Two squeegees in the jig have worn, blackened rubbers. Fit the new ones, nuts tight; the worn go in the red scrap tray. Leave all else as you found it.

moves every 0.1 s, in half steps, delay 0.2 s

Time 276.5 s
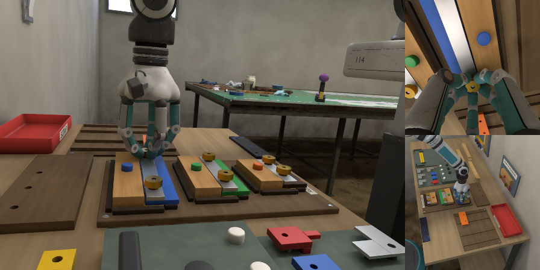C514 R480546381500600500463500593019t500482646i517494646m511514646r491513645l484495646e549410399

R500496502498606500500
R500496502498608500500i485508491m490485490r504486493l516503491
R501496504500604500500t500513493i486510492m488487490r502485493l516500491
R500496502500568500500i488513492m487489491r500483493l517497491
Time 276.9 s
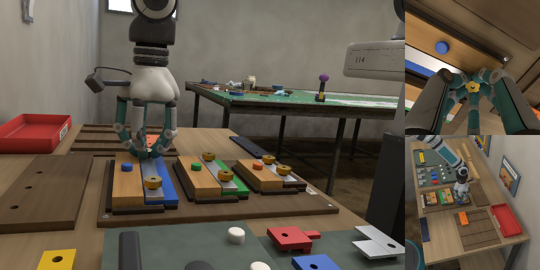C514 R480546381500600500531500595019t500482646i515491645m513511645r493515645l484498645e549410399

hold
Ri489515492m485490491r500482492l518495491
hold
Rt500510495i490510493m489491493r502486493l515498493
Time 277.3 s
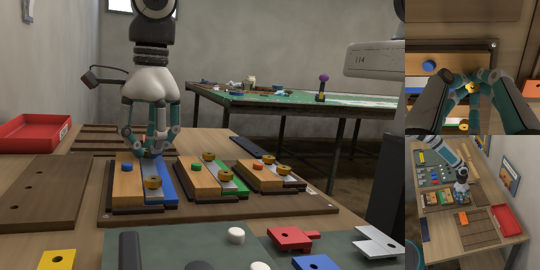C514 R480546381500600500565500576019t500483646i515490645m513511645r493516646l484498645e549410399

Rt500504498i496504498m496497497r500494498l506499498
R500498502500498500500t500499500i500499500m501500500r500501500l500501500
Ri501500500l500500499
R502496501500496500500t500499500m500500499r499500500l500499500
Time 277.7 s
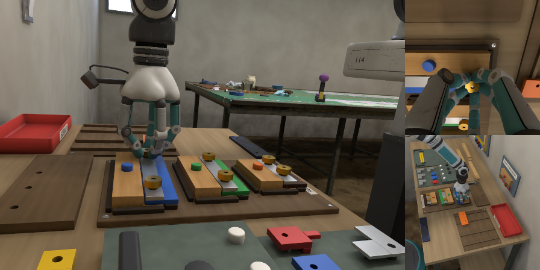C514 R480546381500600500564500577021t500482646i515490646m514512646r493517646l483499646e549410399

Ri501500499m500500499r499500499l500499499
R502494501t500498499i502500499m501502499r498501499l498499499
R503484503t500493500i507499500m503507500r494505500l493496500
R503476503t500491500i510500501m504510501r492506501l491494501
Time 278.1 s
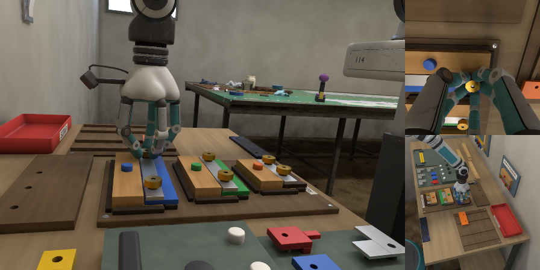C514 R480546381500600500563500578024t500480646i517489645m515513646r492518645l482498646e549410399

R500478502i509501501m502509501r493505501
R502484501t500499501i503502501m499503501r497501501l498497501
R507482503500502500500t500501500
R515476503500504500500m499499500r500499500
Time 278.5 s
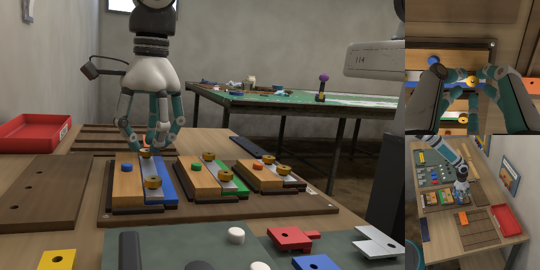C514 R480542381500600500563500578040t500472646i526490646m518522646r485523646l474493646e550408399

R536480504500506500500i500501500m499500500
R557490505500508500500
R576496507500512500500
R591498509500514500500
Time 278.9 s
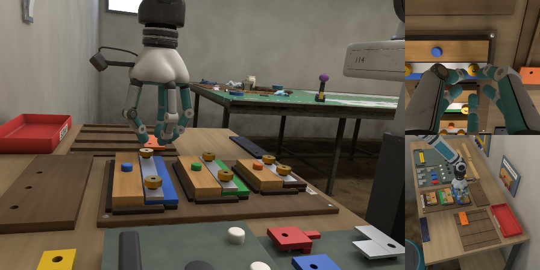C514 R487539382500600500566500575038t500473646i525491647m516521647r485522646l475492647e555402400

R599500509500516500500
R603500510500516500500
R605500510500516498500
R605500508500516498500
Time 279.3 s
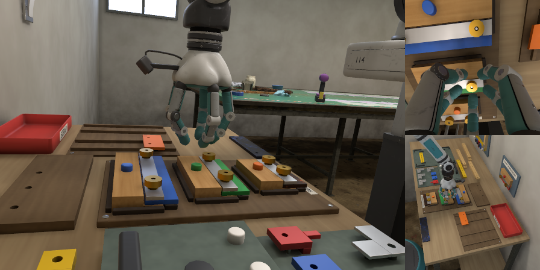C514 R507539383499600500574500567038t500473646i526492647m516522647r485522646l475492647e565393400

R601500509500516500500
R593500509500514500500
R576500507500512498500
R559500507500510498500
